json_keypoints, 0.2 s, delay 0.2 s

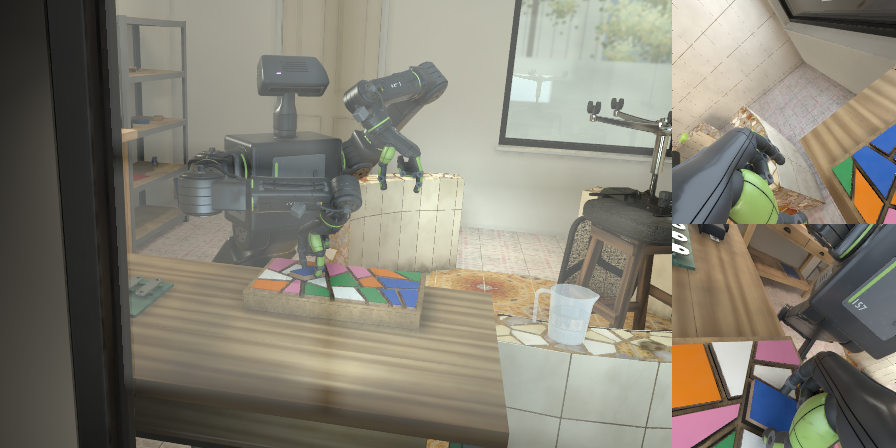R 366 -129 61, 0 0 -100, -100 5 0, 26, tips 15 17 124, 15 73 126, 7 44 67, -10 42 59, -21 40 54. L 416 80 244, 1 1 -100, -74 -67 -1, 40, tips 15 -9 124, 15 -84 125, 6 -43 74, -10 -40 66, -21 -40 59. Base. Camera 1501 -879 559, -78 56 -28, 57 82 5
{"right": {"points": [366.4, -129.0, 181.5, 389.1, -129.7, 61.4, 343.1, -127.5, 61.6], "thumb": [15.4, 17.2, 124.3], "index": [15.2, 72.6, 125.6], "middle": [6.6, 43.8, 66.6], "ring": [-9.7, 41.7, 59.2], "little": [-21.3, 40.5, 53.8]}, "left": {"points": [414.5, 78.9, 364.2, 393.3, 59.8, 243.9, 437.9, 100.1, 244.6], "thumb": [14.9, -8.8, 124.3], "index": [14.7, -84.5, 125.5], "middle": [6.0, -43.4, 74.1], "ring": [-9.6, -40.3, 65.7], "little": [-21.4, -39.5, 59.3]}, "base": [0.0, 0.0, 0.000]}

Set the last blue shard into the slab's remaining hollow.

{"right": {"points": [366.6, -129.0, 181.4, 389.3, -129.7, 61.3, 343.1, -127.5, 61.5], "thumb": [15.3, 15.9, 124.4], "index": [15.1, 73.6, 125.8], "middle": [6.6, 43.5, 67.3], "ring": [-9.7, 41.1, 59.5], "little": [-21.3, 40.2, 53.6]}, "left": {"points": [414.6, 79.2, 364.2, 393.2, 59.7, 243.8, 438.1, 100.4, 244.6], "thumb": [14.9, -8.3, 124.3], "index": [14.7, -84.7, 125.5], "middle": [6.0, -43.4, 74.2], "ring": [-9.7, -40.9, 64.9], "little": [-21.3, -39.4, 58.9]}, "base": [-0.1, 0.0, 0.000]}
